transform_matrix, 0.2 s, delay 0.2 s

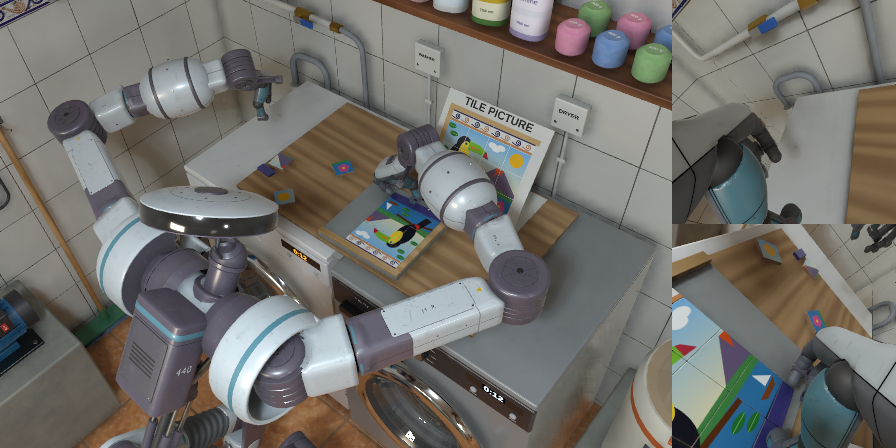R 739 22 47, 23 -17 -96, -2 98 -18, 37, tips 22 18 142, 23 98 144, 9 54 92. L 702 500 143, 1 2 -100, -77 -64 -2, 37, tips 23 -18 142, 23 -98 144, 9 -54 93. Base. Camera -248 -791 1314, 46 51 -73, 68 -73 -8
right matrix: -0.973 -0.025 0.227 0.739 -0.065 0.984 -0.169 0.022 -0.219 -0.179 -0.959 0.047; gripper: 0.037; thumb: 0.022 0.018 0.142; index: 0.023 0.098 0.144; middle: 0.009 0.054 0.092
left matrix: 0.644 -0.765 0.011 0.702 -0.765 -0.644 0.015 0.500 -0.004 -0.019 -1.000 0.143; gripper: 0.037; thumb: 0.023 -0.018 0.142; index: 0.023 -0.098 0.144; middle: 0.009 -0.054 0.093
base: 0.000 0.000 0.000

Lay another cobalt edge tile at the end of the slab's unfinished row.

right matrix: -0.975 -0.024 0.220 0.739 -0.064 0.982 -0.175 0.018 -0.212 -0.185 -0.960 0.047; gripper: 0.038; index: 0.022 0.098 0.144
left matrix: 0.644 -0.765 0.011 0.702 -0.765 -0.644 0.015 0.501 -0.005 -0.018 -1.000 0.143
